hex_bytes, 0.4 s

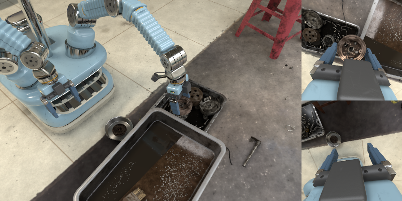R -335 704 555, 22 96 -19, -66 0 -76, 94. L 115 748 599, 20 97 -11, -49 0 -87, 88. Camera 1090, -1 77 63, 100 1 0

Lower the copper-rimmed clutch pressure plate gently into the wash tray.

8008008008008008000007C8C778677DA8248AC3BE
